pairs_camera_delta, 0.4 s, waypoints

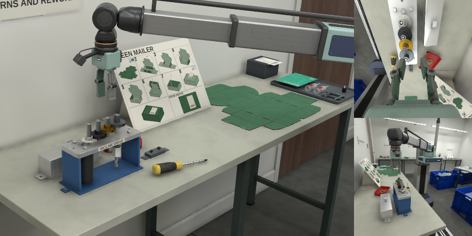R -208 -71 1617, -4 93 38, -73 -29 62, 36. Camera 1581, 5 -93 -38

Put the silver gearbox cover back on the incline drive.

position x=-120 y=+115 z=+52 rotation rx=-0.1 ry=-0.1 rz=+0.2
